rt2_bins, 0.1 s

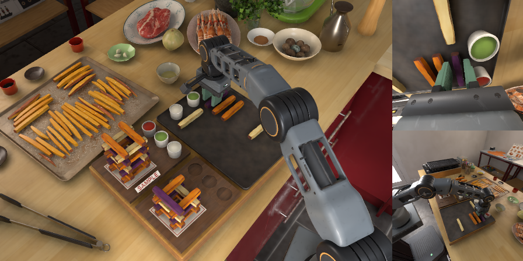R 564 -354 77, 1 1 -100, 97 -25 1, 26. Camera 196 384 930, 31 -54 -78, -87 -49 -1

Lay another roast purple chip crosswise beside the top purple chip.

0 128 128 126 128 128 128 183
